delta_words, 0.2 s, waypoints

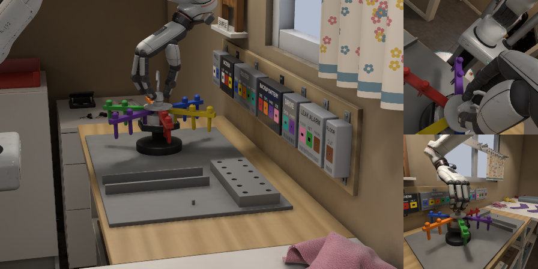R -121 406 1815, 0 100 -1, -95 0 -33, 20, tips 21 43 176, 30 84 178, 6 87 178, -17 81 173, -39 84 155. Base. Camera 583, 0 28 96, 100 0 0

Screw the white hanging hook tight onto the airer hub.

R left 3 down 2 cw 23 close 15t502515496i499493497m500495498l500500500
